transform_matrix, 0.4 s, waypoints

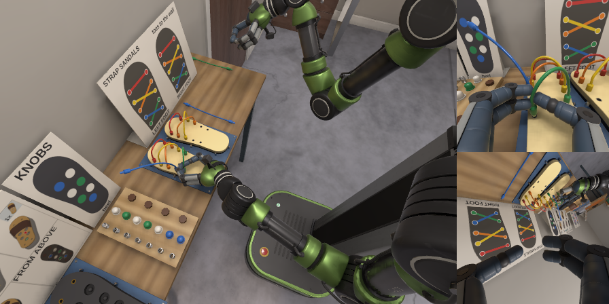R 530 -289 1079, 45 75 -48, -69 63 35, 26, tips 0 -22 130, 12 21 131, -12 21 130. L 551 98 892, 97 4 -23, -1 -98 -18, 0, tips 0 9 130, 12 -8 131, -12 -8 131. Base. Camera 303 363 1586, 16 -46 -87, -93 -37 3
right matrix: -0.568 -0.690 0.449 0.530 -0.173 0.633 0.755 -0.289 -0.805 0.351 -0.479 1.079; gripper: 0.026; thumb: 0.000 -0.022 0.130; index: 0.012 0.021 0.131; middle: -0.012 0.021 0.130
left matrix: 0.237 -0.005 0.972 0.551 -0.172 -0.984 0.037 0.098 0.956 -0.176 -0.234 0.892; gripper: 0.000; thumb: 0.000 0.009 0.130; index: 0.012 -0.008 0.131; middle: -0.012 -0.008 0.131
base: 0.000 0.000 0.000

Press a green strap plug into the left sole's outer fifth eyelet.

right matrix: -0.568 -0.690 0.449 0.530 -0.172 0.633 0.755 -0.290 -0.805 0.352 -0.478 1.079; gripper: 0.027; thumb: 0.000 -0.023 0.130; index: 0.012 0.022 0.131
left matrix: 0.235 -0.005 0.972 0.554 -0.173 -0.984 0.037 0.098 0.956 -0.176 -0.233 0.885; gripper: 0.001; thumb: 0.000 0.004 0.128; index: 0.012 -0.005 0.130; middle: -0.012 -0.003 0.130
